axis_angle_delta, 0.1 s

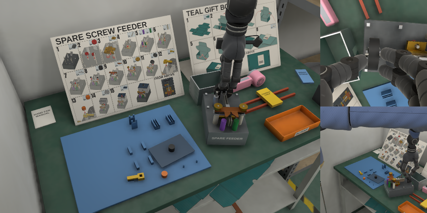R 654 -480 145, -1 2 -100, -71 70 2, 19, tips 0 -21 177, 15 20 178, -15 20 178. Base. Camera 268 198 734, 52 -51 -69, -69 -72 0

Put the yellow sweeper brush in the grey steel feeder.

position: 0.0 0.0 1.8; rotation: -0.42 0.90 -0.09 0.1; gripper: 2.1; thumb: 0.0 -0.1 0.0; index: 0.0 0.1 0.0; middle: 0.0 0.1 0.0
base: 0.0 0.0 0.0
